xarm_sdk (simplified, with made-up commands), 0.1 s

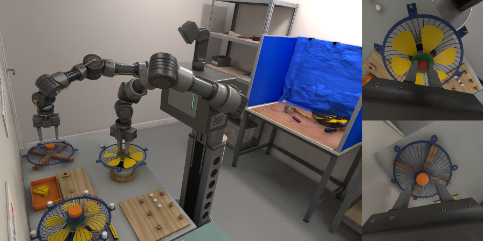R 676 -351 116, 0 0 -100, -96 29 0, 59. L 447 -26 142, 0 0 -100, -49 87 0, 25. Base. Camera 927 823 768, -63 -65 -42, -75 66 11
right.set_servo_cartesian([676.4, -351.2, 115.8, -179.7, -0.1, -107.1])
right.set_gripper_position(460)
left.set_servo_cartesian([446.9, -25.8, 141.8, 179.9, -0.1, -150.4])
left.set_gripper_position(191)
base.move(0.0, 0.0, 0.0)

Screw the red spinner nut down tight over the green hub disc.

right.set_servo_cartesian([676.6, -351.3, 115.7, -179.7, -0.1, -107.1])
left.set_servo_cartesian([447.1, -25.9, 142.7, 179.9, -0.1, -143.4])
left.set_gripper_position(306)
